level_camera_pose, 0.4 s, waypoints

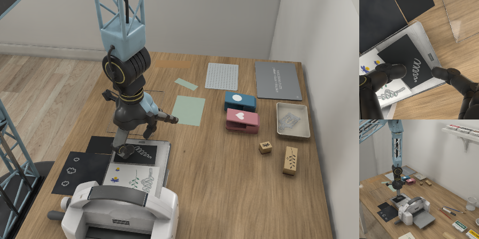R -125 718 633, 0 100 2, 61 -1 79, 44, tips 0 -35 158, 30 124 157, 0 33 160, -30 125 157. Camera 1557, -1 70 71, 100 1 0
R469679408500600502561499579044t500500500i500500500m500500500r500500500

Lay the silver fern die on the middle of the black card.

R469682402500600501569499572041t500501500i500500499m500498500
